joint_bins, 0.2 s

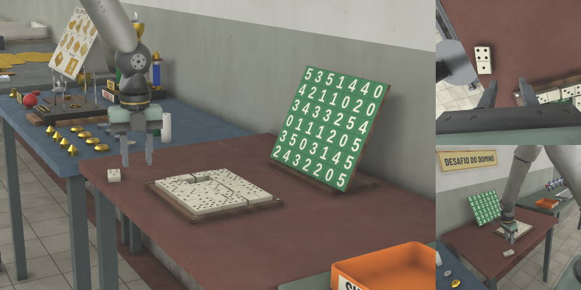R joints 0 32 -2 119 3 28 -82, 479 -17 51, 0 0 -100, 98 -22 0, 40. Torso joints 502. Base. Camera -4 -1277 475, 46 84 -28, 88 -48 0

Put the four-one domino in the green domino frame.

112 124 126 144 130 116 149 93 128 128 128 128
